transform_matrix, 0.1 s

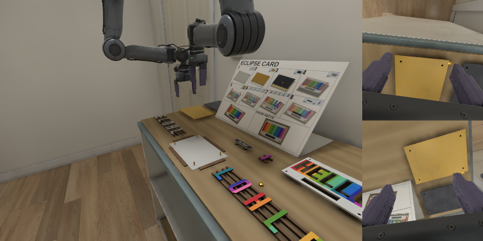R 206 -16 200, 2 4 -100, 41 91 4, 94. L 272 131 108, 0 0 -100, 91 -40 0, 94. Base. Camera -437 -564 348, 63 67 -38, 70 -70 -8
right matrix: -0.913 0.408 0.022 0.206 0.408 0.912 0.037 -0.016 -0.005 0.043 -0.999 0.200; gripper: 0.094
left matrix: 0.405 0.914 -0.001 0.272 0.914 -0.405 0.000 0.131 0.000 -0.001 -1.000 0.108; gripper: 0.094
base: 0.000 0.000 0.000

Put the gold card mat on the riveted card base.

right matrix: -0.913 0.408 0.021 0.206 0.408 0.912 0.039 -0.016 -0.004 0.044 -0.999 0.200
left matrix: 0.405 0.914 -0.002 0.272 0.914 -0.405 0.002 0.132 0.001 -0.002 -1.000 0.108
base: 0.008 -0.010 0.037
